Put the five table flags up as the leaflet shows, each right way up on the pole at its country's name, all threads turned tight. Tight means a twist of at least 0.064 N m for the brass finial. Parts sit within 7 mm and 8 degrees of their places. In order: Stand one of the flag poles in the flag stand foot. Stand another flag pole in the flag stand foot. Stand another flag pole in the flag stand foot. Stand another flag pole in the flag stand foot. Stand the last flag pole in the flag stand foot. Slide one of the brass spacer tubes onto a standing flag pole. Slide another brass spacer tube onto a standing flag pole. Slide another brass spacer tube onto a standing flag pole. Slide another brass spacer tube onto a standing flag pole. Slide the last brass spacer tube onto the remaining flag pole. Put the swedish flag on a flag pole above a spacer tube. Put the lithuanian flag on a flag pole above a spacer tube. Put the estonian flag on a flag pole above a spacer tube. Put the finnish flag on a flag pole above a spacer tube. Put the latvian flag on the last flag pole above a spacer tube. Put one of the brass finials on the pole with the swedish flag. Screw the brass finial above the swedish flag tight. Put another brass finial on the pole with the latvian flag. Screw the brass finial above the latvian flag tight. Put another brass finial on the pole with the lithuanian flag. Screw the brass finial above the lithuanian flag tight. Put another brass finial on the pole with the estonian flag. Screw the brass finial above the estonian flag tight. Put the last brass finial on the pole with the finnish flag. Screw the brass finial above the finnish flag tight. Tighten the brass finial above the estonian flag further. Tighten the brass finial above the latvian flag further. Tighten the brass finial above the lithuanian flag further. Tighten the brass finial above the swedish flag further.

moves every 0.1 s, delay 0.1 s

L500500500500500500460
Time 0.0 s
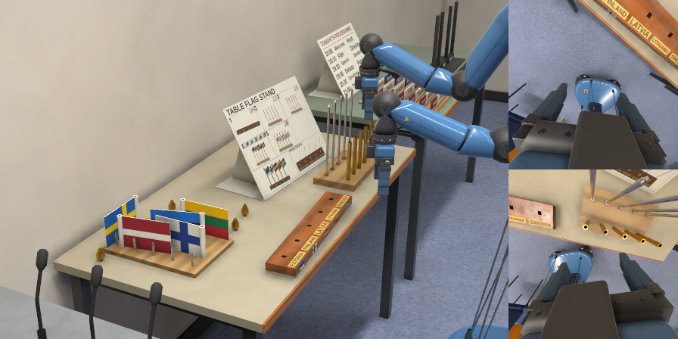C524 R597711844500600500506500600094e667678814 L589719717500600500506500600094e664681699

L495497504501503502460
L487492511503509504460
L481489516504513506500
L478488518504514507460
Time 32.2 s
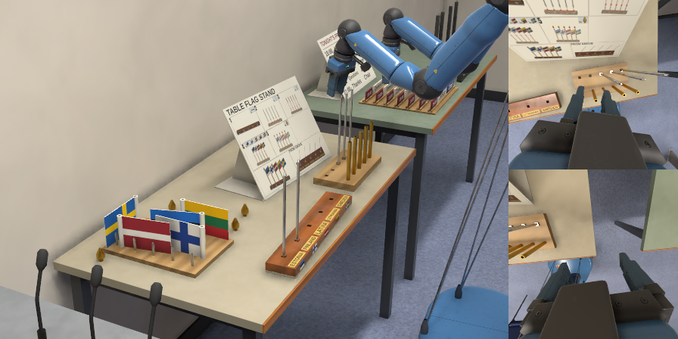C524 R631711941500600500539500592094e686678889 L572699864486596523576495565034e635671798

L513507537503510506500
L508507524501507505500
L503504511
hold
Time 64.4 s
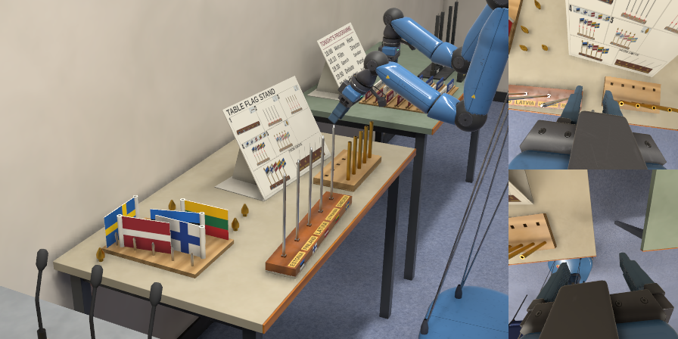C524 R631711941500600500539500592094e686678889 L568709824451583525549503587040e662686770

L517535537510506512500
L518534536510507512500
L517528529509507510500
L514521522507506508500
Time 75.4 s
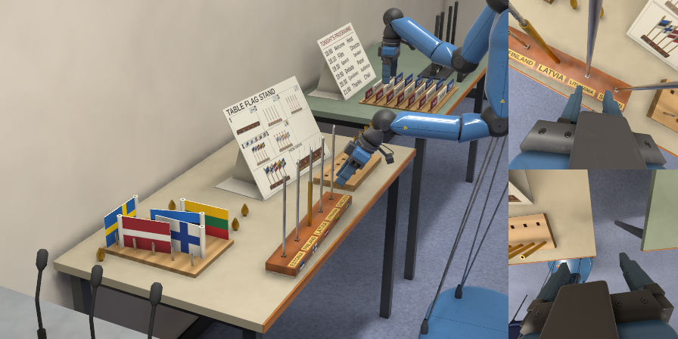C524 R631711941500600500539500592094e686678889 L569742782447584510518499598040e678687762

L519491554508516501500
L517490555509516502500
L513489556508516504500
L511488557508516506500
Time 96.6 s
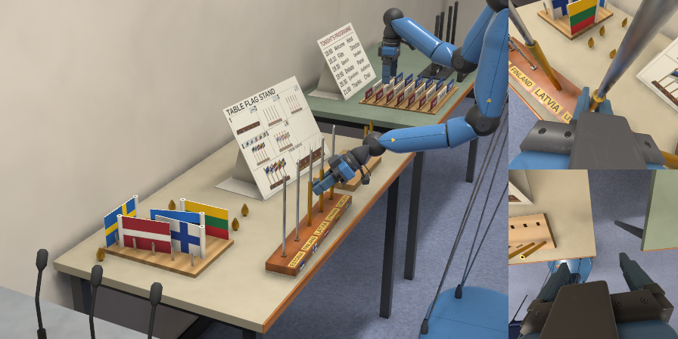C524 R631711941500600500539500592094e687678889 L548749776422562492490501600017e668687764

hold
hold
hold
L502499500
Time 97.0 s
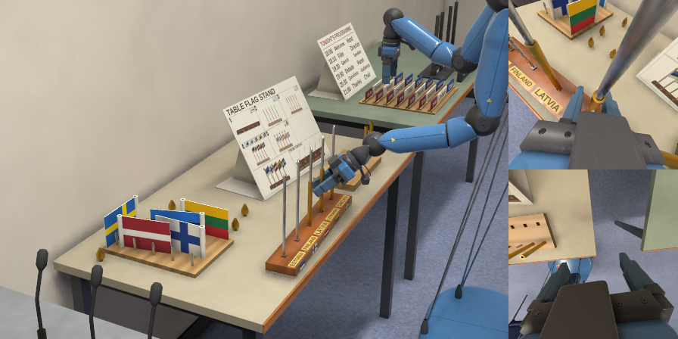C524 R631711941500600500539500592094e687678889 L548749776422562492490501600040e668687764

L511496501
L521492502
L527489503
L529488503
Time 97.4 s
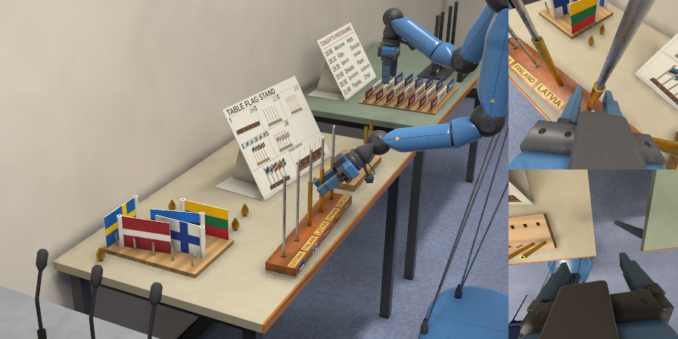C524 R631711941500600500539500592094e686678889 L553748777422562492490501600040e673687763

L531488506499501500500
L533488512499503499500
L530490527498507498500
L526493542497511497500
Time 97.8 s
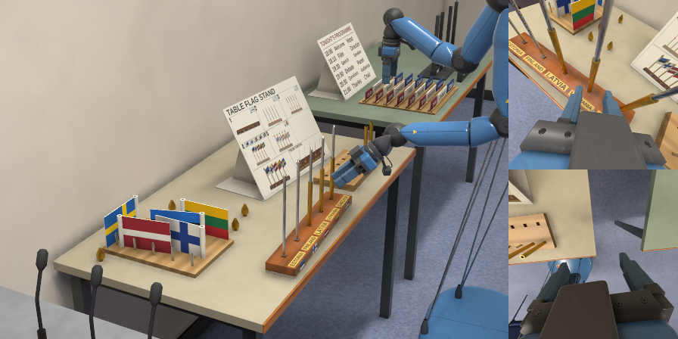C524 R631711941500600500539500592094e686678889 L567742780422562493492502600040e686687758

L520494551498513498500
L515494555500514499500
L512493557502514500500
L511492557503513501500
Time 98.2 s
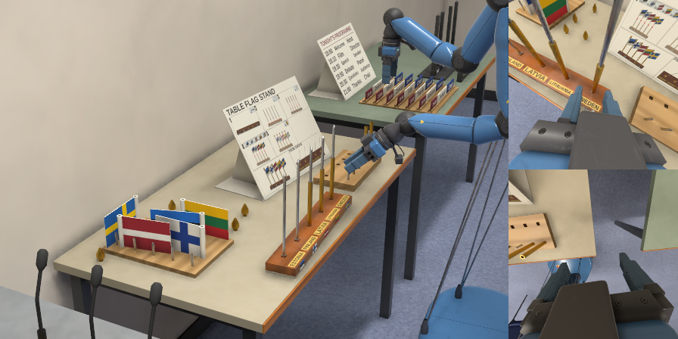C524 R631711941500600500539500592094e686678889 L576739801424565505510505599040e686686754

L511492557503512501500
L512492557504512500500
L512491557504511500500
L512491556504511500500
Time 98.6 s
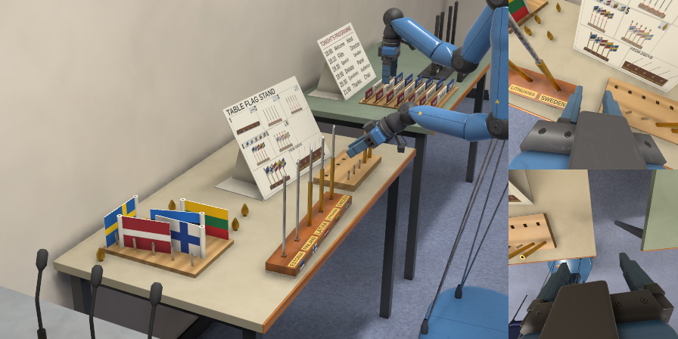C524 R631711941500600500539500592094e686678889 L581736825425563521528500596040e680687756

L513490556504511500500
L514490555504510500500
L514490555504509500500
L515491555503509500500
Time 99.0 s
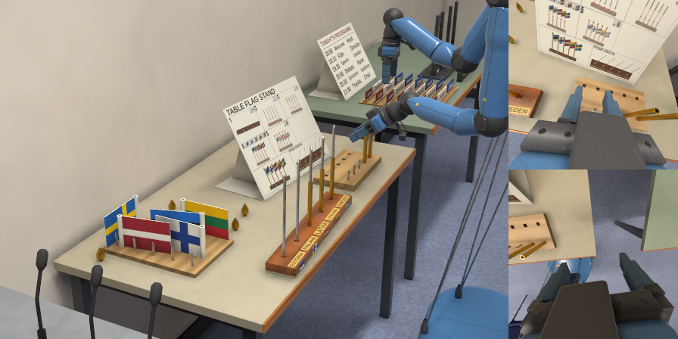C524 R631711941500600500539500592094e687678889 L587732850429561536542496591040e673687763

L516493554501509500500
L517495551499509500500
L516499543497509501500
L513503532494509502500
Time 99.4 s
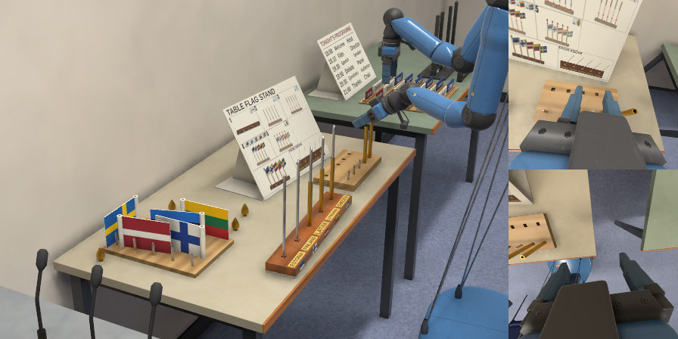C524 R631711941500600500539500592094e686678889 L594729874435560546554494584040e667686775

L508503518
L503501505499502500500
hold
L500500499500500500500
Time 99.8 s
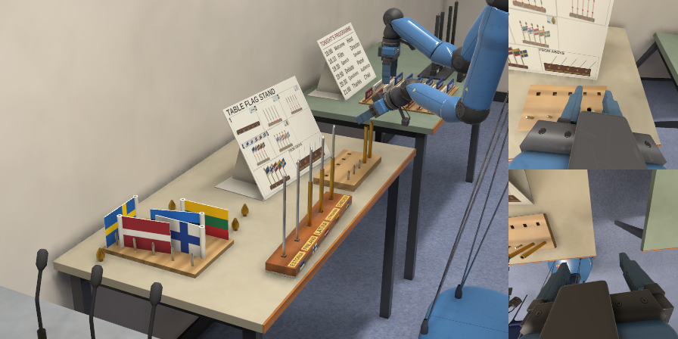C524 R631711941500600500539500592094e687678889 L598730883437562548560500580040e666685781

hold
hold
L500512500
L500524500
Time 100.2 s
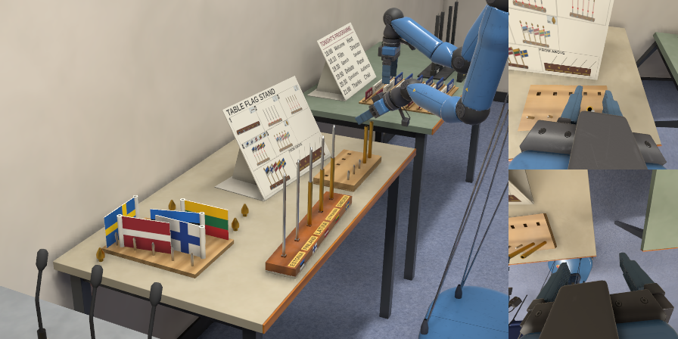C524 R631711941500600500539500592094e686678889 L598730883437562548560500580040e666685781

L500530499
L500531499
L500530500
L500528500
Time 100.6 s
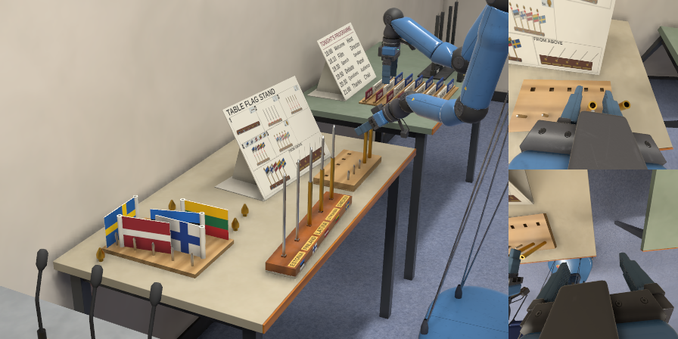C524 R631711941500600500539500592094e687678889 L597742883437562548560500580040e665685784

L500522500
L500515500
hold
L500502499
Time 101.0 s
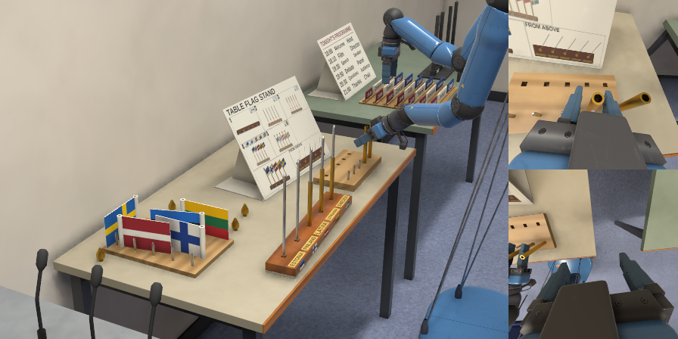C524 R631711941500600500539500592094e687678889 L597752883437561548560500580040e663683787

hold
L500500500500500500460
hold
hold
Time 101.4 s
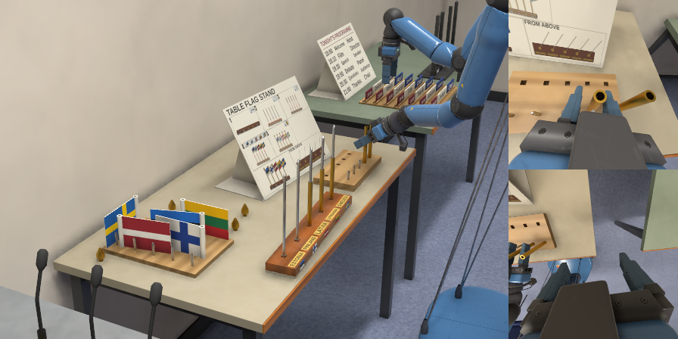C524 R631711941500600500539500592094e687678889 L597753882437562548560500580040e663683788

hold
hold
hold
hold
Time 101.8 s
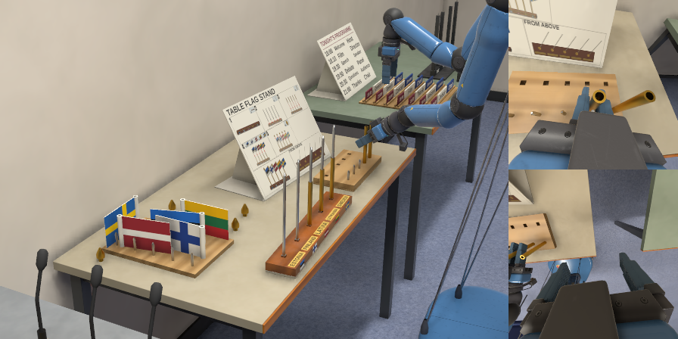C524 R631711941500600500539500592094e687678889 L597753883437562548560500580017e663683788

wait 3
L500488500
L501477500
L501472499
L500471498
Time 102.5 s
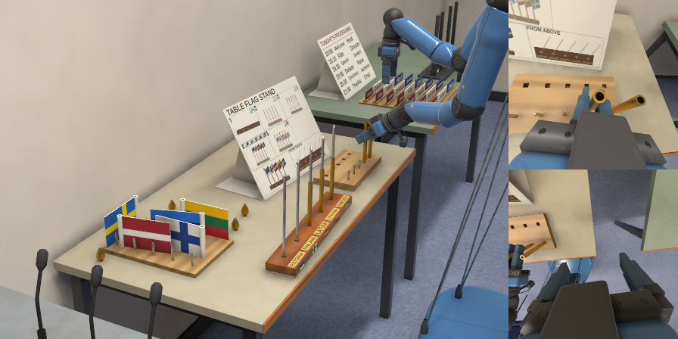C524 R631711941500600500539500592094e686678889 L597748883437562548561500580017e664684786

L498469497
L494469493500499500500
L485471481500496500500
L477474468500494500500
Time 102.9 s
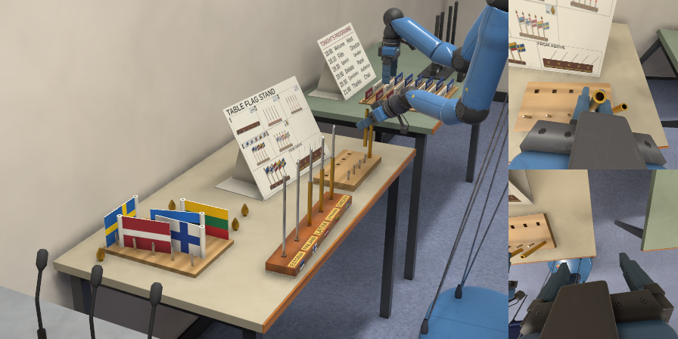C524 R631711941500600500539500592094e686678889 L596734881437562547560500580017e665685781

L472478461500493500500
L470481458500492500500
L470483457500491501500
L470483457500491501500
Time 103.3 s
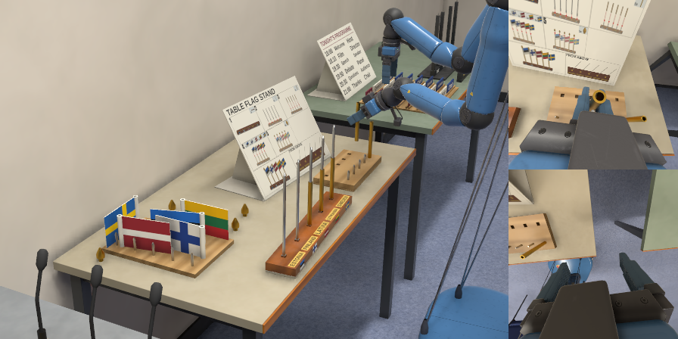C524 R631711941500600500539500592094e686678889 L585724865433562541552500585017e667687773

L471484456500491500500
L471484457500492500500
L471484456499492501500
L472483456499491501500
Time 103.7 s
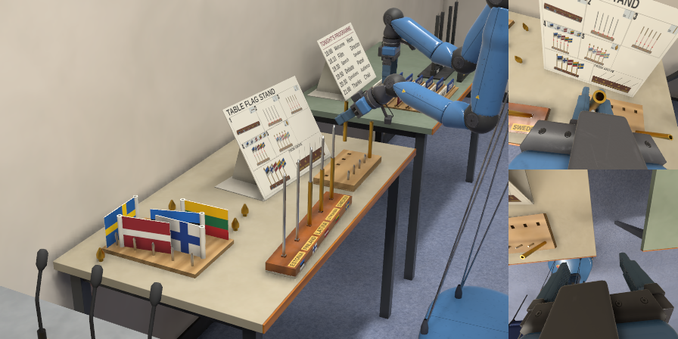C524 R631711941500600500539500592094e687678889 L572717846428562532541499591017e668687768

L473483456500491500500
L473483456500492500500
L474483455500492501500
L474483455500492501500
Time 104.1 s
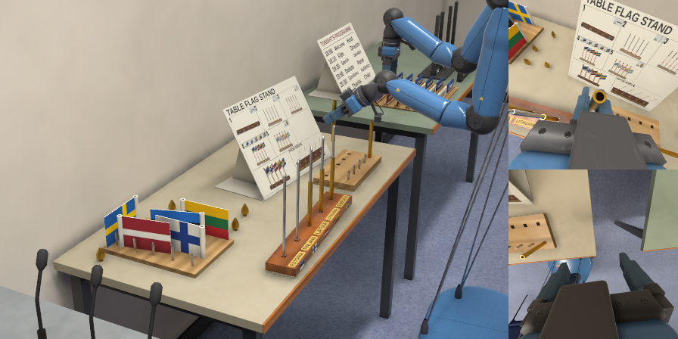C524 R631711941500600500539500592094e687678889 L560710826425562523529500596017e668687766

L475483454500492500500
L476484453499492500500
L477485453499492501500
L478486453500493501500
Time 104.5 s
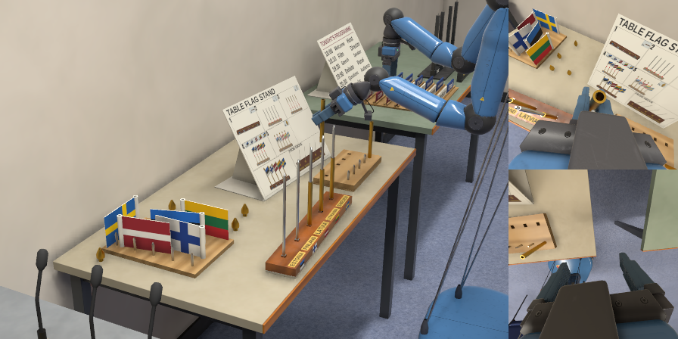C524 R631711941500600500539500592094e687678889 L549703805422562514518500598017e665687766

L479486452500493501500
L480486451500493500500
L481486452500494500500
L480486452500494501500
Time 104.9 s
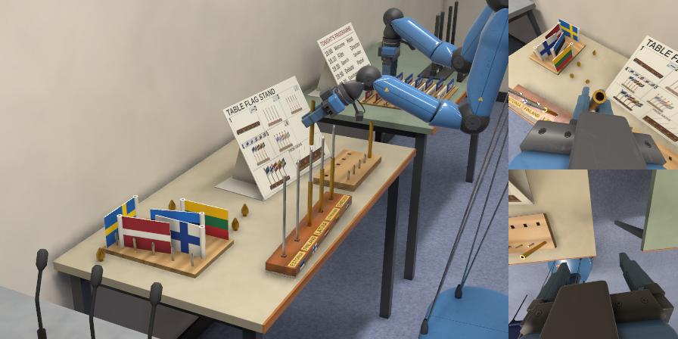C524 R631711941500600500539500592094e687678889 L540697784421561506507500600017e660686765

L481487451500494501500
L483486451500495500500
L487486450500495500500
L490487448500495500500
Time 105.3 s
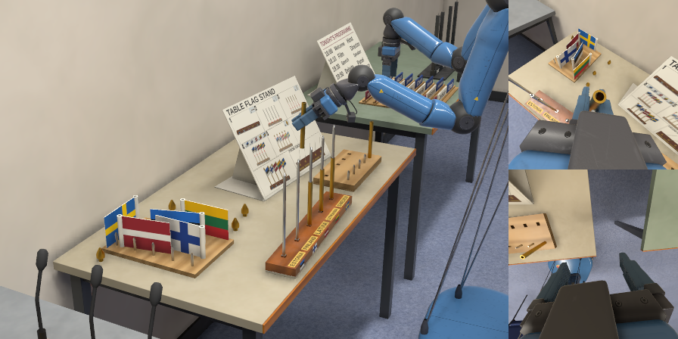C524 R631711941500600500539500592094e687678889 L531691762420560500499499600017e652685762

L493488448500495499500
L497488449499496499500
L499491457499496499500
L500493468
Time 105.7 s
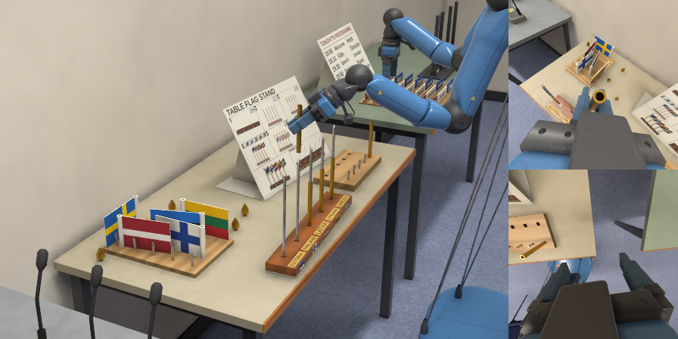C524 R631711941500600500539500592094e687678889 L528685740421561494493500600017e646683757

L500496483
L500498495500499500500
hold
hold
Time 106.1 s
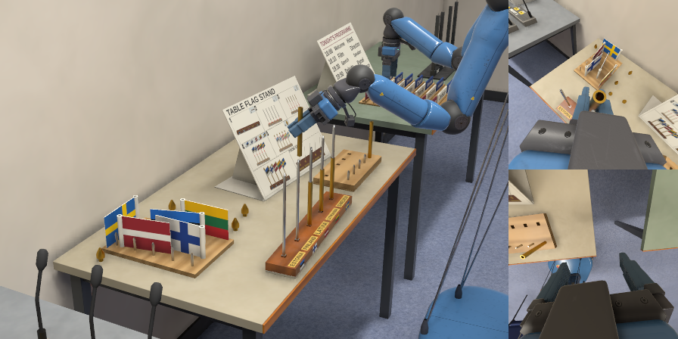C524 R631711941500600500539500592094e687678889 L528684730422562492490500599017e644682754

hold
hold
L499501500
L498503501
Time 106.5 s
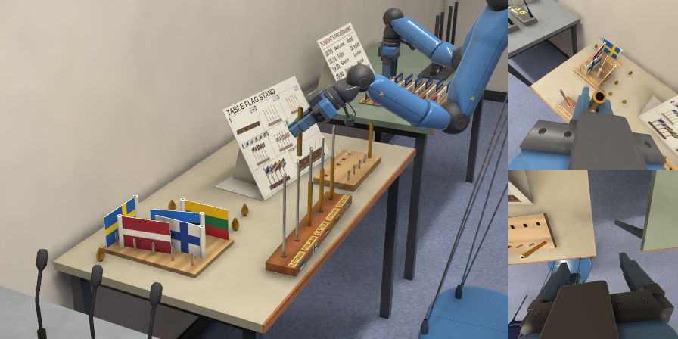C524 R631711941500600500539500592094e686678889 L528684731422562492490500599017e644682754

L498505501
L499508501
L500512500
L501513500
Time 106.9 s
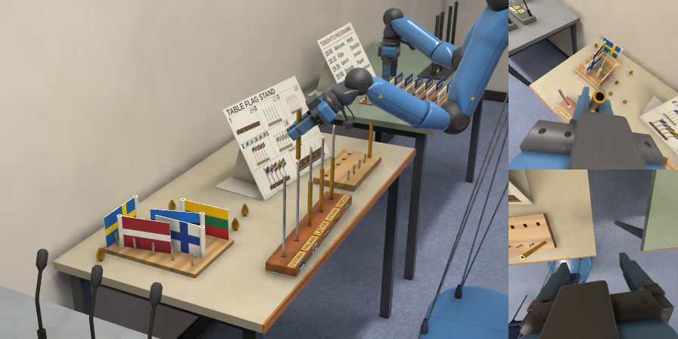C524 R631711941500600500539500592094e686678889 L527687731422562492490500599017e644682754

L501508500
hold
hold
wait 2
L500513499
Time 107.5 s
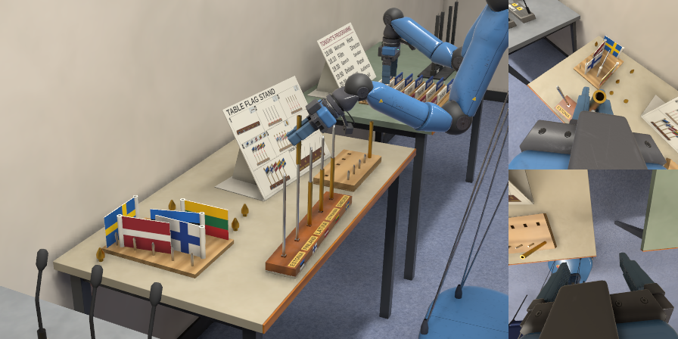C524 R631711941500600500539500592094e687678889 L527690731422562492490500599017e645683755

L500529499
L501540500
L501543500
L501546500
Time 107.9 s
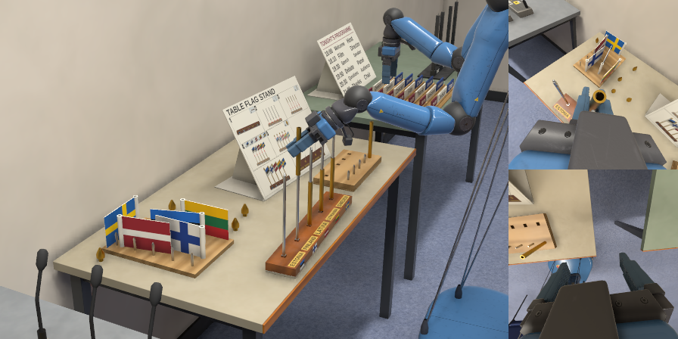C524 R631711941500600500539500592094e686678889 L527701731422562492490500599017e648684756

L501546500
L501546500
L501547500
L501547500
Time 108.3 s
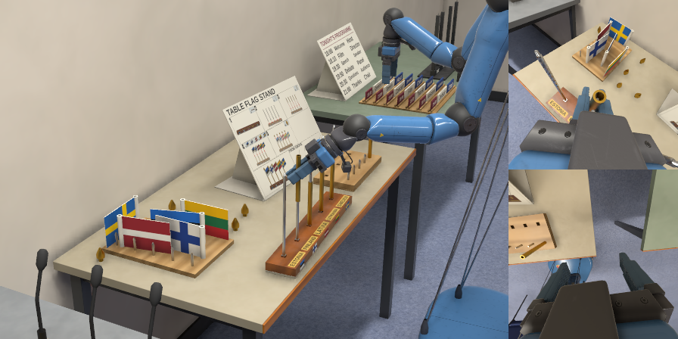C524 R631711941500600500539500592094e687678889 L527721731422562492490500599017e651684756

L501545501
L501540500
L500533500
L500524500
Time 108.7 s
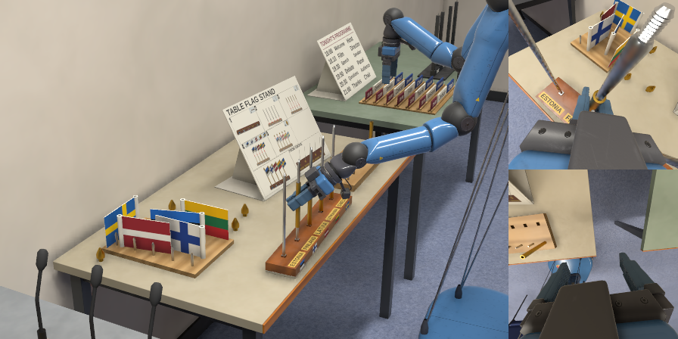C524 R631711941500600500539500592094e687678889 L528741731422562492490500599017e648684756

L501516500
L501508500
hold
hold
